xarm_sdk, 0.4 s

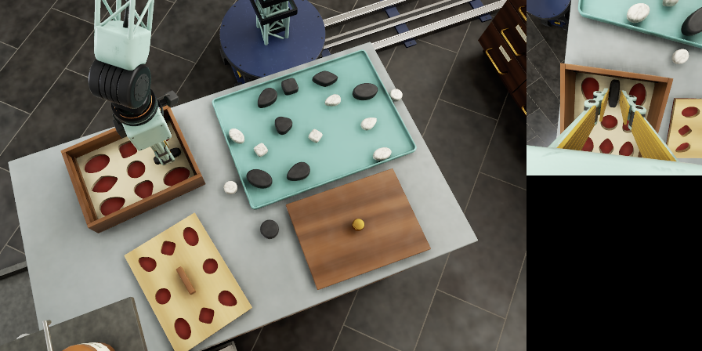R 703 -576 52, 0 0 -100, 100 8 0, 29. Camera 1200 -471 1083, -31 10 -94, 35 94 -2
arm.set_servo_cartesian([703.5, -576.4, 52.1, 179.7, 0.0, 94.8])
arm.set_gripper_position(141)

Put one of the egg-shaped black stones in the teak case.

arm.set_servo_cartesian([717.7, -548.7, 97.9, 179.9, -0.2, 95.1])
